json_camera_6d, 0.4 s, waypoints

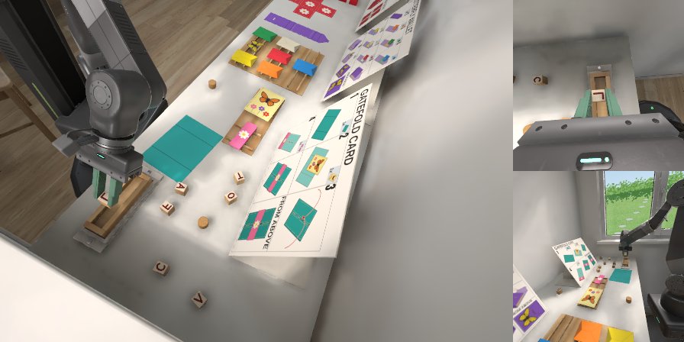R -315 52 538, -35 82 44, -89 -44 11, 25. Base. Camera 622, 15 -51 -85
{"arm": {"position": [-0.315, 0.052, 0.538], "rotation": [-0.285, 0.358, -0.889, -0.892, -0.439, 0.109], "gripper": 0.025}, "base": [0.000, 0.000, 0.000]}

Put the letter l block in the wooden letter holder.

{"arm": {"position": [-0.321, 0.055, 0.547], "rotation": [-0.285, 0.359, -0.889, -0.891, -0.441, 0.108], "gripper": 0.012}, "base": [0.000, 0.000, 0.000]}
